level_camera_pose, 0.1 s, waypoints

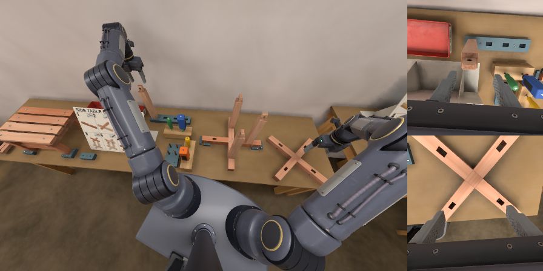R 585 642 289, 0 100 0, 100 0 -9, 100. L -363 490 647, 1 100 -1, 99 -1 -12, 60. Base. Camera 857, 0 86 51, 100 0 0
R646660322500600500600500491100 L409622412501600499599499488060 B500500500

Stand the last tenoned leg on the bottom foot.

R646661322500600500600500491100 L406636414500600500600500491060 B500500499
